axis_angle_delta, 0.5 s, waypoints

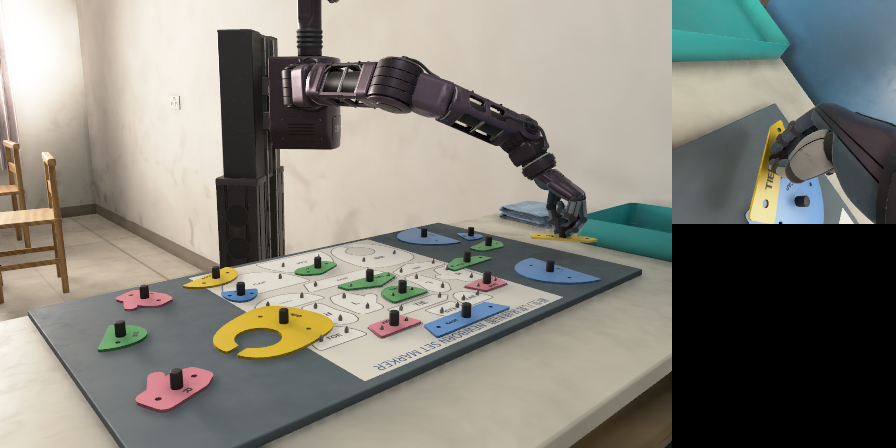R 617 -324 78, 0 0 -100, 93 -37 0, 7, tips 13 28 105, 19 46 105, 5 49 105, -9 35 51, -18 34 46. Base. Camera 354 -1430 333, -16 96 -23, 99 16 0

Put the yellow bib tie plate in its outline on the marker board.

position: -1.1 -0.2 0.0; rotation: 0.01 0.01 1.00 21.6; gripper: 0.0; thumb: -0.1 0.5 -0.1; index: 0.0 -0.2 0.0; middle: 0.0 -0.5 -0.2; ring: 0.1 -0.1 0.1; little: 0.0 -0.1 0.1
base: 0.0 0.0 0.0
